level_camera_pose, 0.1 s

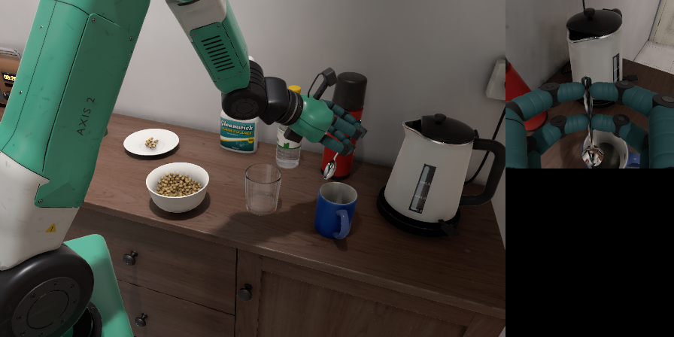R 208 358 683, 85 44 29, 29 7 -95, 4, tips 18 -12 131, 18 8 130, -18 8 131, -18 -9 131. Camera 579, 2 54 84, 100 -4 0
R552590421585544529529507405004t500500500i500500500m500500500r500500500

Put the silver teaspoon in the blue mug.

R555590418585544529530506405000t500504497i500494496m500497498r500503498
